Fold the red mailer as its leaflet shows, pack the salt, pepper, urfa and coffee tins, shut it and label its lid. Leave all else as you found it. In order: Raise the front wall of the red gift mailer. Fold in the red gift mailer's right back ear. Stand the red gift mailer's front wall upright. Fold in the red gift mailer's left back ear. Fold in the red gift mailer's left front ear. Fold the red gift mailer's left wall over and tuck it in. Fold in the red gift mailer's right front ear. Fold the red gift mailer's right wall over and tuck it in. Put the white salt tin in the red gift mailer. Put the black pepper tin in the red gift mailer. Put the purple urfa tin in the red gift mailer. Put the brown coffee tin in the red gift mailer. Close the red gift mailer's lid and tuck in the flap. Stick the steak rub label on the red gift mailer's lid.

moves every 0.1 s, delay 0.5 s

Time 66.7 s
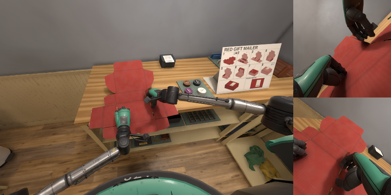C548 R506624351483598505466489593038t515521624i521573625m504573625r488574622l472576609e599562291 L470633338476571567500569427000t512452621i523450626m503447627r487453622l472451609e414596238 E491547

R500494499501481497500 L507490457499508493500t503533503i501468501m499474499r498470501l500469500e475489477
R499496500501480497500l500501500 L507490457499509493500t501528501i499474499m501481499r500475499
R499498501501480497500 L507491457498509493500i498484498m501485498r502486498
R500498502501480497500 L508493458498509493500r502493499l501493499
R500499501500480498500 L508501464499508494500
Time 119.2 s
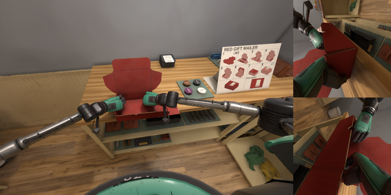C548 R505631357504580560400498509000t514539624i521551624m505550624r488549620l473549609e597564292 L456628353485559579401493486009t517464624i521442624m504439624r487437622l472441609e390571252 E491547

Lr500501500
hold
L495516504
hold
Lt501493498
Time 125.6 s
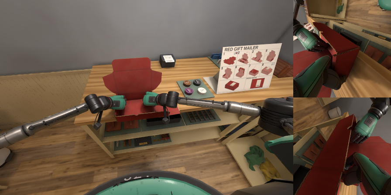C548 R505631356504580560400499509000t514538624i521551624m505550624r488548620l473549609e598564291 L457628351469567567405470486004t516462622i520441623m505444623r487440622l472438610e392566260 E491547

L501501501501501490500
L501501501501501490500
L500501501501500490500t506470483m501512493
L500501501501500490500
L500500501501500492500t507470484m500514492r501507497
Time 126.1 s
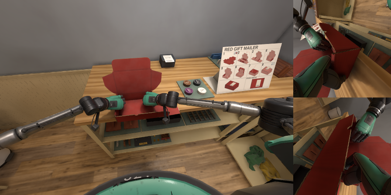C548 R505631356504580560400498509000t514539624i521551624m505550624r488548620l473549609e598564291 L456628351479570569402484486003t514460622i520441623m504443624r487442622l472440610e390565257 E491547

L501500501500500495500
hold
hold
Lt508471484i500511495r501506498
L501500502501500500500t508473487i500509497m503513493
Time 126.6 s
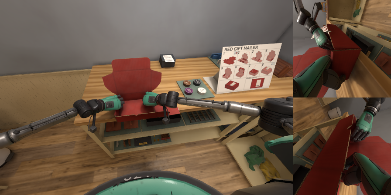C548 R505631356504580560400498509000t514539624i521551624m505550624r488548620l473549609e598564291 L455628350491570570401501487003t513459621i520441623m505441624r487440622l472440610e387564254 E491547

L502500504504500506500t507481492i501505498m503511494r500505498
L502500506508500511500t506488496i501500500m502509495r500504498
L501501508511499509500t504493498i500498500m500508496r500503499
L500503509512499504500t503495499i500497501m500506497r500501500
L499506507508500501500t500496499i500497501m500505498
L499510505t498497499i500499500m500503499
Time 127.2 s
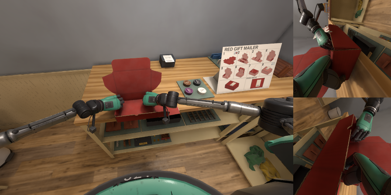C548 R505631356504580560400498509000t514539624i521551624m505550624r488548620l473549609e598564291 L455628350492570571401502487003t514460622i520441624m504441624r488441622l472439610e387563254 E491547

L498514505t497497499m500501500
L498516505
R500515497 L497518504i500499501m500498502
L496519504r500499500
Li500499500
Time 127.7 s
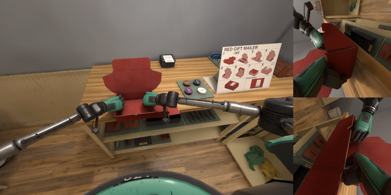C548 R505631356504580560400498509000t514539624i521551624m505550624r488549620l473549609e598564291 L456627353486558580401494487008t518463623i521438624m505444623r487443621l472440610e389570251 E491547

hold
L495517504i500499500
Lt501494498
hold
L499502503500500500500
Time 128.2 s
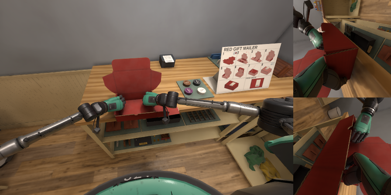C548 R505631357504580560400498509000t514539624i521551624m505550624r488549620l473549609e597564292 L456629353485561578401494486012t515467624i521437625m505443624r487443621l472440610e390570253 E491547

Lt502493499
hold
Lt500494499
Lm500502500
hold
L499503503
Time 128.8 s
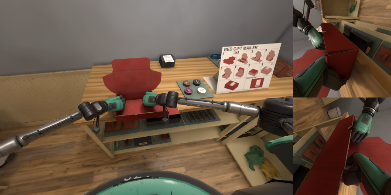C548 R505631356504580560400498509000t514539624i521551624m505550624r488549620l473549609e597564291 L456629352484564575401492485013t514467624i521436625m505442625r487442621l472440610e389569253 E491547

L499508503
L499514503
L498516502t499493498
Lt501493498m500500499
hold
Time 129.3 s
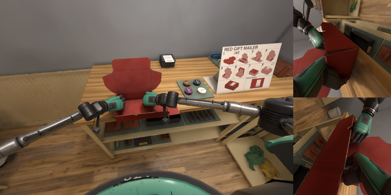C548 R505631356504580560400498509000t514539624i521551624m505550624r488548620l473549609e597564291 L457629353485562577401493486013t516467624i521436625m505441625r487442621l472440610e390570253 E491547

Lt502492498
hold
hold
L497517503
L496521503
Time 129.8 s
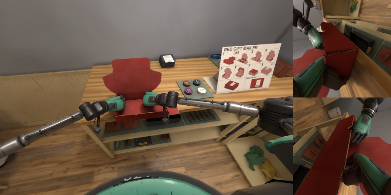C548 R505631357504580560400498509000t514539624i521551624m505550624r488549620l473549609e597564292 L457630353485563576401494486015t513469624i521436625m505442625r487442621l472440610e390570254 E491547

L496522502
hold
hold
L495520503
R500516498
hold
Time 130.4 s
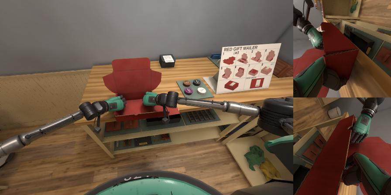C548 R505631357504580560400498509000t514539624i521551624m505550624r488549620l473549609e597564292 L457630354485564575401494486016t513469624i521436625m505441625r487442621l472440610e390570255 E491547

hold
hold
L495519503
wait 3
L494506504510502502500
L493496504512502502500
L494495503508502499500
R501515497 L495497499500501495500t499493498m500503499
R501514497 L496499497494501493500i500501500l500501500
L498500496492501493500m500504499
